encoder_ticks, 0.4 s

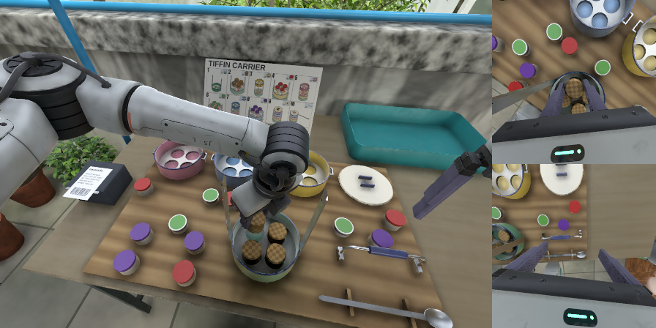R joints 113 76 -99 120 -79 99 -120, 362 -344 225, 0 0 -100, -26 -97 0, 128. L joints 94 10 -102 103 -97 87 -44, 403 17 104, 15 15 -98, 67 -74 -1, 46. Torso joints 357. Base. Camera 150 9 547, 69 8 -72, 11 -99 0
3331,2915,921,3419,1151,3169,678,128,3116,2159,887,3221,943,3038,1549,46,357,0,0,2048

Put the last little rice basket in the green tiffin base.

3331,2915,921,3419,1151,3169,677,128,3066,2149,844,3203,886,2996,1559,42,358,0,0,2048
